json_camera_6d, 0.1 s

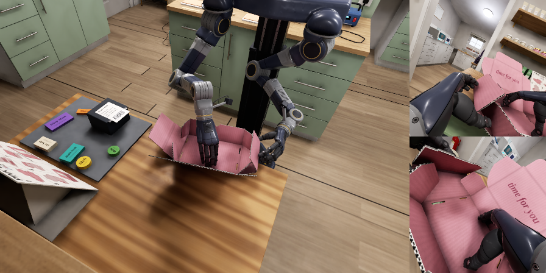R 16 59 947, -10 71 70, 29 69 -66, 96, tips 14 -9 122, 21 104 125, 4 105 126, -12 107 121, -28 105 102. L 197 46 923, -93 38 0, -19 -48 86, 85, tips 15 3 125, 21 -96 125, 4 -97 125, -13 -97 121, -28 -96 107. Base. Camera 1609, 4 -68 -73
{"right": {"position": [0.016, 0.059, 0.947], "rotation": [0.952, -0.137, 0.274, 0.290, 0.693, -0.660], "gripper": 0.096, "thumb": [0.014, -0.009, 0.122], "index": [0.021, 0.104, 0.125], "middle": [0.004, 0.105, 0.126], "ring": [-0.012, 0.107, 0.121], "little": [-0.028, 0.105, 0.102]}, "left": {"position": [0.197, 0.046, 0.923], "rotation": [-0.326, -0.792, -0.516, -0.192, -0.478, 0.857], "gripper": 0.085, "thumb": [0.015, 0.003, 0.125], "index": [0.021, -0.096, 0.125], "middle": [0.004, -0.097, 0.125], "ring": [-0.013, -0.097, 0.121], "little": [-0.028, -0.096, 0.107]}, "base": [0.000, 0.000, 0.000]}

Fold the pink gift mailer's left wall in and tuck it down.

{"right": {"position": [0.021, 0.063, 0.947], "rotation": [0.970, -0.088, 0.228, 0.223, 0.705, -0.674], "gripper": 0.096, "thumb": [0.017, -0.009, 0.122], "index": [0.021, 0.106, 0.125], "middle": [0.004, 0.105, 0.127], "ring": [-0.012, 0.107, 0.121], "little": [-0.028, 0.104, 0.103]}, "left": {"position": [0.201, 0.056, 0.912], "rotation": [-0.312, -0.807, -0.501, -0.135, -0.484, 0.864], "gripper": 0.084, "thumb": [0.015, 0.003, 0.124], "index": [0.021, -0.096, 0.126], "middle": [0.004, -0.096, 0.125], "ring": [-0.013, -0.097, 0.121], "little": [-0.027, -0.098, 0.106]}, "base": [0.000, 0.000, 0.000]}
